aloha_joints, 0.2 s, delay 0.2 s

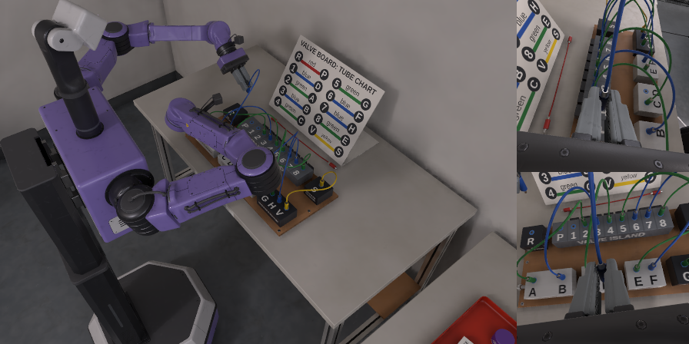R joints 107 27 83 132 24 106 67, 429 -5 1045, 69 8 -72, 12 -99 1, 11. L joints 96 50 81 79 125 73 -93, 599 148 1045, 6 -81 -59, -100 -7 -1, 11. Torso joints 755. Base. Camera -35 -938 2045, 34 56 -76, 84 -54 -2
[1.669, 0.867, 1.419, 1.371, 2.179, 1.270, -1.623, 0.12, 1.865, 0.468, 1.441, 2.298, 0.425, 1.847, 1.171, 0.12, 0.755, 0.000, 0.000, 0.000]

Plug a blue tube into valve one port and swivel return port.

[1.356, 0.799, 1.513, 1.204, 2.382, 1.194, -1.937, 0.00, 1.809, 0.175, 1.006, 2.260, -0.196, 2.000, 1.576, 0.00, 0.755, 0.000, 0.000, 0.000]
